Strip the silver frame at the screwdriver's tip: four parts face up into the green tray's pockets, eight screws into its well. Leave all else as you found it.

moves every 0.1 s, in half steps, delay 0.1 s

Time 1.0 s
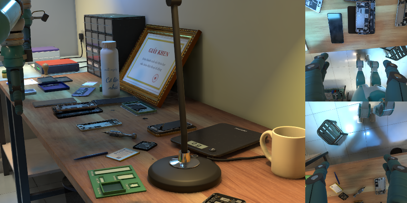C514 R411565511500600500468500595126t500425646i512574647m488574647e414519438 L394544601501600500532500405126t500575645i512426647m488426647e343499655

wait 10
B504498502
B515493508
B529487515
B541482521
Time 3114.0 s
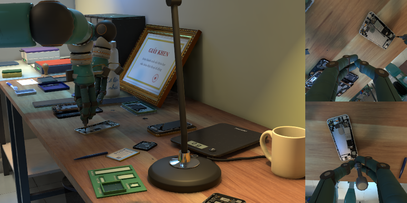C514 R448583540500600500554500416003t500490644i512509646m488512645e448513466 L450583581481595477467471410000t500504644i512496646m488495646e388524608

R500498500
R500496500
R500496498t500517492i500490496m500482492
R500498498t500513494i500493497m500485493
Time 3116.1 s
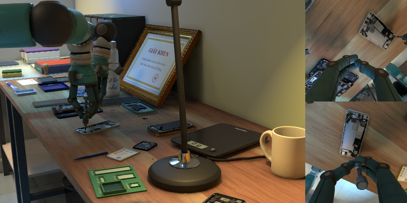C514 R448583540500600500594500467004t500490645i512509646m488511645e448513466 L450583581480595477467471410000t500504644i512496646m488495646e388525609

R498504500500396500500
R498504500500396500500e500498498
R498504498500396500500
R498504498500396502500
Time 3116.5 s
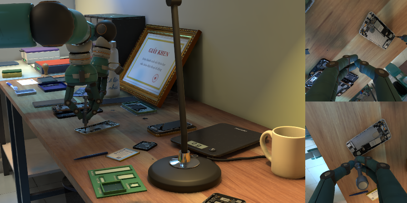C514 R447583540500600500591500541004t500490645i512509646m488511645e448513466 L450582581481595477467471410000t500504644i512496646m488495646e388524609

R498504498498422502500
R500504498498462500500
hold
hold
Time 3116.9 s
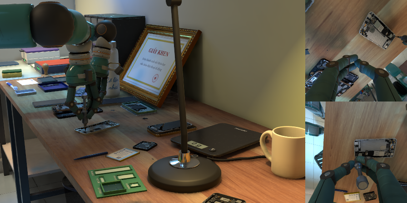C514 R447583540500600499572500570004t500490645i512509646m488511645e448514466 L450583581481595477467471410000t500504644i512496646m488495646e388524609

hold
hold
hold
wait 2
R500500500
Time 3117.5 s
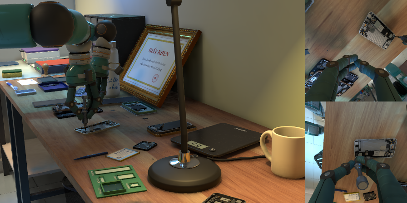C514 R447583540500600499572500570004t500490645i512509646m488511645e448514466 L450583581481595477467471410000t500504644i512496646m488495646e388524609

R500496500
R500496500
R498496502t500515493i500492497m500484493
R498500502t500513493i500493497m500485493
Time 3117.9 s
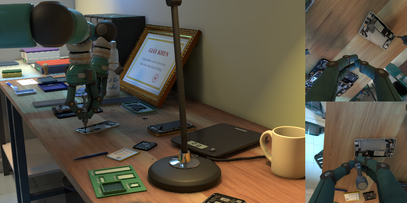C514 R447582540500600499572501570004t500490645i512509646m488512646e448514466 L450583581481595477467471410000t500504644i512496646m488495646e388524609

Rt500514494
R500504500
R500504500
R500504500
